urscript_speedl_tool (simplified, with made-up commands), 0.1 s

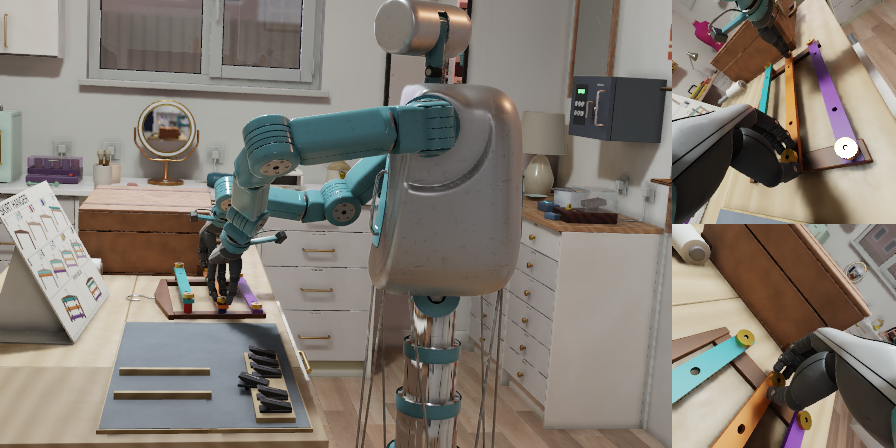R -295 480 2292, 0 100 0, -38 0 93, 21, tips 16 29 124, 24 65 125, 6 65 126. L -220 482 1983, 0 100 -1, 62 -1 -78, 21, tips 16 -29 124, 24 -63 125, 6 -66 125. Base. Camera 530, 1 15 99, 100 -5 0

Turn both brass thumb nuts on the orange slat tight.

right: speedl(in_tool([-0.002, 0.003, -0.001, 0.01, 0.00, -2.03]), a=5)
right: rq_move(173)
right: set_thumb([-0.010, -0.058, -0.001])
right: set_index([-0.001, 0.045, -0.001])
right: set_middle([0.000, 0.048, 0.000])
left: speedl(in_tool([-0.009, 0.000, 0.001, -0.04, 0.00, -1.72]), a=5)
left: rq_move(177)
left: set_thumb([-0.010, 0.038, 0.000])
left: set_index([0.000, -0.039, 0.001])
left: set_middle([0.000, -0.044, 0.000])
set_base([0.000, 0.000, 0.00])
